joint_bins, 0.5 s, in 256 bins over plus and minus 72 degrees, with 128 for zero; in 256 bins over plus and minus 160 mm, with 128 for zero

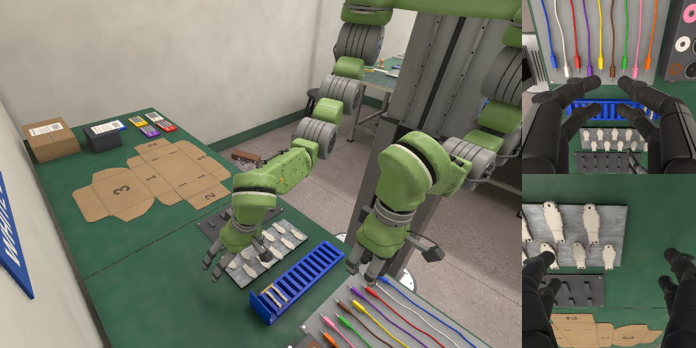R joints -17 45 9 48 115 133 142, 642 -91 65, 2 -27 -96, 100 5 1, 123, tips 18 -69 147, 18 70 147, -18 70 147, -18 -69 147. L joints -3 -12 89 41 105 165 -72, 505 172 163, 0 0 -100, 100 0 0, 18, tips 18 17 147, 18 -17 146, -18 -17 146, -18 17 146. Torso joints 663. Base. Camera 897 277 636, -55 -60 -59, -75 66 2

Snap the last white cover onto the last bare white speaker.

128 129 127 127 129 128 129 222 128 133 128 128 121 128 128 122 128 128 135 128 128 128 128 128 128 128 128 37 128 128 128 128 128 128 128 128 128 128 128 128 128 128 128 128
